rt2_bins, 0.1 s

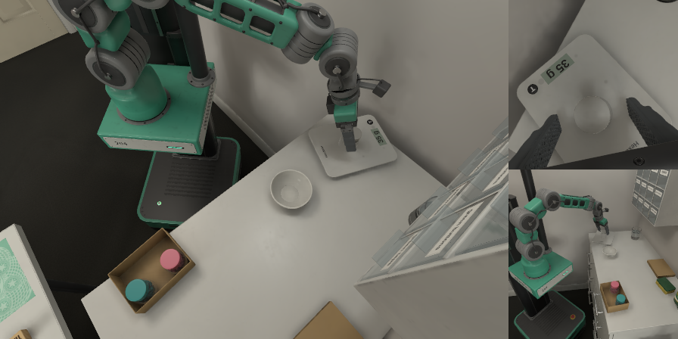R 134 608 81, 5 38 -92, 99 -12 0, 86. Camera 583 382 704, -45 -4 -89, -9 100 0

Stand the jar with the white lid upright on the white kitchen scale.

0 128 124 137 128 128 128 55
